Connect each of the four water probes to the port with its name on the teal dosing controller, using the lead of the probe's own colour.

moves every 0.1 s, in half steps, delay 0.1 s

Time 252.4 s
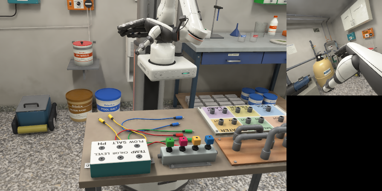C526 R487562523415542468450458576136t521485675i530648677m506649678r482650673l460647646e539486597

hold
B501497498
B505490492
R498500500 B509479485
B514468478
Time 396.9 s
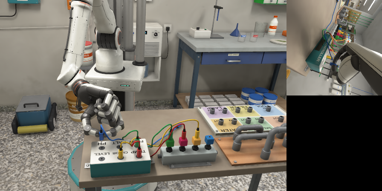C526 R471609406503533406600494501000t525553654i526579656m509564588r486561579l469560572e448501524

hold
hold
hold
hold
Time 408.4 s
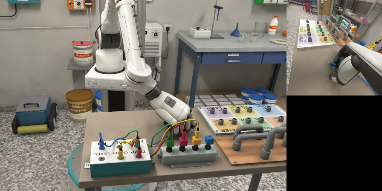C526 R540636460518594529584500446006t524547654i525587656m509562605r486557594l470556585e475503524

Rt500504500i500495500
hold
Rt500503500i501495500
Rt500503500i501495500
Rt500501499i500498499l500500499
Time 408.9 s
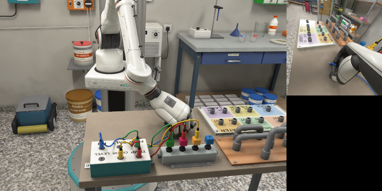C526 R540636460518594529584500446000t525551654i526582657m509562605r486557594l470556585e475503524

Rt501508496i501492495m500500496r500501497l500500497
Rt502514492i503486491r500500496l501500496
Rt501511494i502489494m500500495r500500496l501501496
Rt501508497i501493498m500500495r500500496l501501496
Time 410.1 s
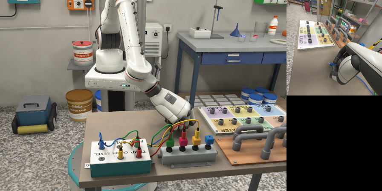C526 R541631460518595525584498446000t524552654i526580656m510563590r486558581l469559573e474499530

R511450487471498512500t502511495i502490495
R513464483469498516500t502513494i502488494m500501499r499502499
R513474483467496518500t502515493i502487493
R515474481465496518500t502516492i503485492
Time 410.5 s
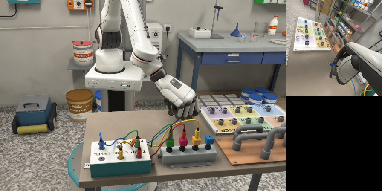C526 R543622455509600504585495448000t525553654i526579656m510564589r486561580l469559572e475493540

R515474479467496518500t502517491i503484491
R515474477467496518500t502515492i503486492
R518474475465498518500t502517491i503484491
R518474475465498516500
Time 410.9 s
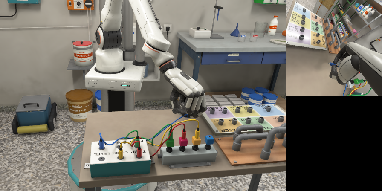C526 R545616448495598479588494452000t525553654i526579656m510564589r485561580l469559572e477491545

R520472473465498516500t503517491
R520470471465498518500
R522468469465498518500
R522468469465500516500
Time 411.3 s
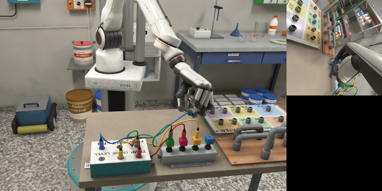C526 R549610441484588455589494455000t525553654i526579656m510564589r485561580l469559572e480491548

R522466467465500516500t502515492i503486492
R522466465465500516500t502517491i503484491
R524466463465502516500
R524466461465504514500
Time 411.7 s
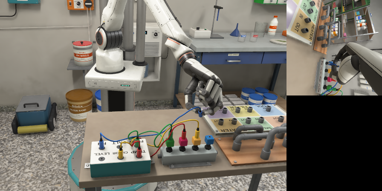C526 R554603432474571435590494457000t525553654i526579656m510564589r485561580l469559572e485493547

R523472459465504514500
R519480455463506516500
R513498453465508518500
R505516456469508516500
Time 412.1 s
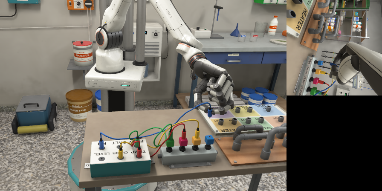C526 R558596421464549421589493454000t525553654i526579656m510564589r485561580l469559572e494499542

R498528466477508515500
R494530476483506511500
R493520488492504507500
hold
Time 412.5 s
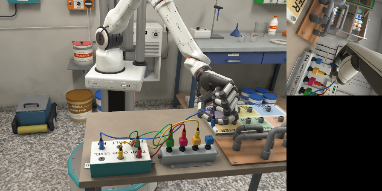C526 R557601414455533417587494450000t525553654i526579656m510564589r485561580l469559572e501507536

hold
hold
hold
hold
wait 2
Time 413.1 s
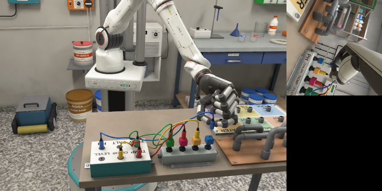C526 R557602414454533417587495450000t525553654i526579656m510564589r485561580l469559572e501507536

R498504502498500498500
R498512502
R498516500
R498514500498500498500
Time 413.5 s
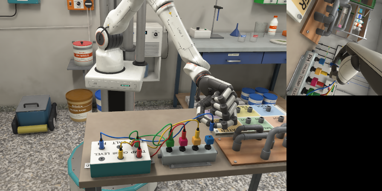C526 R557604414455533417587494450000t525553654i526579656m510564589r485561580l469559572e502508535

R498510500
R496508500
R496506500
R498506502500500498500
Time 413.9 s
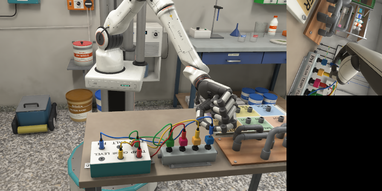C526 R557606413455532417586492450000t525553654i526579656m510564589r485561580l469559572e503509533

R500506502
R498504502
R498504502
R498508502
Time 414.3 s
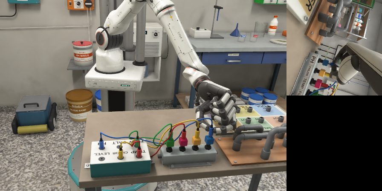C526 R557607413455533417586491450000t524553654i526579656m510564589r485561580l469559572e504510533

R498508502
R498508502
R498510502
hold
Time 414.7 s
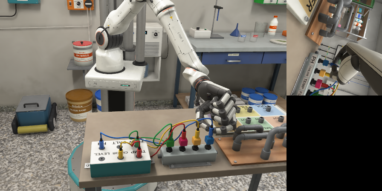C526 R557608413455533417586491450000t523553654i526579656m510564589r485561580l469559572e504510533

hold
R498508500
Rt505517491
hold
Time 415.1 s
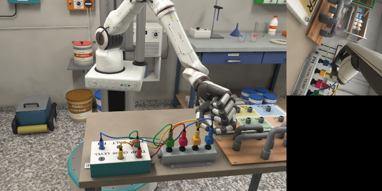C526 R557608414455533417586491450000t523553654i526579656m510564589r485561580l469559572e504510533

hold
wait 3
R496510500
hold
R494510500
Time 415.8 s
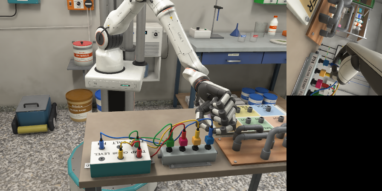C526 R557608413455533417586491450000t523553654i526579656m510564589r485561580l469559572e504510533

R494510504
R496512506
hold
R496508500
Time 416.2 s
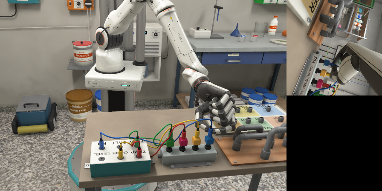C526 R557609414455533417586491450000t524553654i526579656m510564589r485561580l469559572e504510533

hold
hold
hold
R496510500
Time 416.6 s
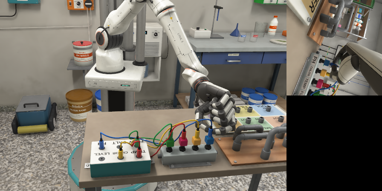C526 R557609414455533417586491450000t524553654i526579656m510564589r485561580l469559572e504510533

R496514500502500500500
R496518500
R496520500502500500500
R496522500502500500500
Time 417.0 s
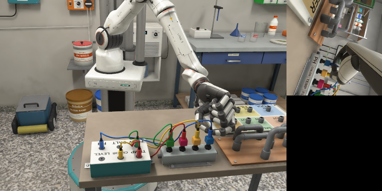C526 R557610414456534417586491450000t523553653i526579656m510564589r485561580l469559572e504511532

R496522500
R494522500502500500500t504517492
hold
hold
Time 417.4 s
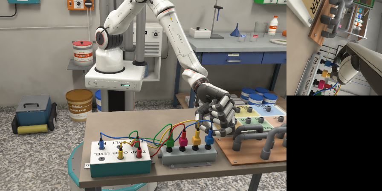C526 R557610414456535417586491450000t522553653i526580656m510564589r485561580l469559572e504511532

R494520500
hold
R494512500500500504500
R496504500
R496494500500500506500
R498488500500500506500
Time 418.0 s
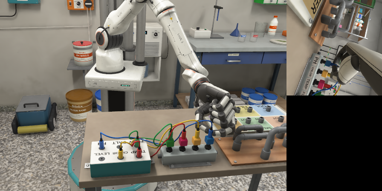C526 R557610414455534417587493450000t523553654i526579656m510564589r485561580l469559572e504511533

hold
R498490500
hold
hold
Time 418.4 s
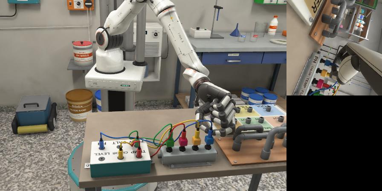C526 R557610414455533417587495450000t525553654i526579656m510564589r485561580l469559572e504510533

R498496502t501513494i502488493
R498498502t500504498i501496498
Rt500499500i500501500
Rt500499500
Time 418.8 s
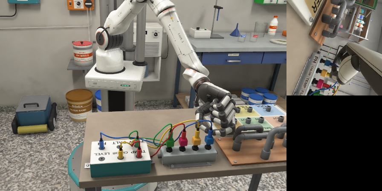C526 R557609414455533417587494450000t524552654i526580656m510564589r485561580l469559572e504511533

Rt500498500i499502500
Rt500498500i500502500
Rt500495500i500506500m500499503r500499502l500499502
Rt500495500i499506500m500499508r500500505
R498500502t500498500i499503500m499499508r500497508l501497507
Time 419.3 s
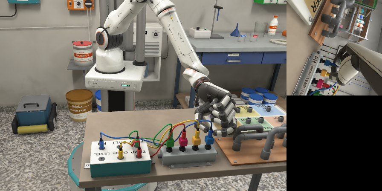C526 R557609413455533417587494450006t524547654i526586656m510563593r485560582l468558574e504511533

R500498504t500498501i499502500m499500509r500499504l501499504
R503494512t500493501i499507500m500499507r501496506l502497505
R510486525t499488500i498512500m500498506r501497505l501498504
R518476537t497484506i497515506m500499504
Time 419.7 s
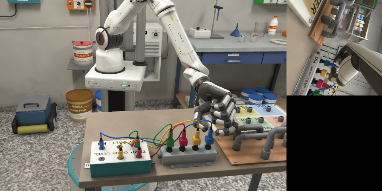C526 R558608416455533417587494450017t524540655i524594657m509562603r486556590l470555581e504510534

R523468546t494487510i497512510r500500503l500500502
R523466548t495492509i498508509r499501502l500501502
R523464548t499497505
R521464547m500500501l500501502
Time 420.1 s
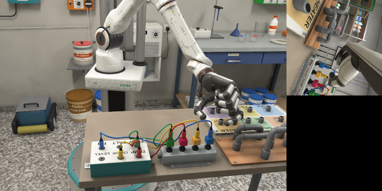C526 R563602425455533417587494451037t519526665i521607667m509561605r486557593l469555584e504505541

R523462548t501500500
R523464546t501499500
R519466541l501500500
R514474533
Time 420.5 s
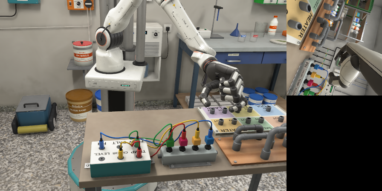C526 R568594435455533417587494451037t521526666i521607667m509561606r486557594l469556585e502501547

R509482523
hold
R500496502
hold
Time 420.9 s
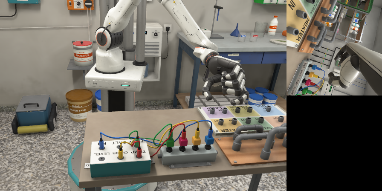C526 R570592438455533417587494450038t521526666i521607667m509561606r486557594l470556585e502500549

hold
hold
hold
hold
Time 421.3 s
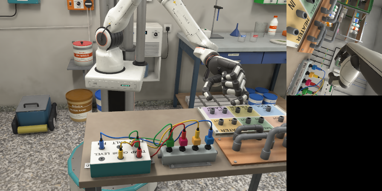C526 R570592438455533417587495450038t521526666i521607667m509561606r486557594l470556585e502500549

hold
R498498502
hold
hold
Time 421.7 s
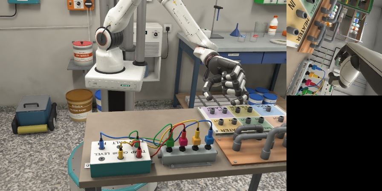C526 R570592438455533417587495450038t521526666i521607667m509561606r486557594l470556585e502500549

done
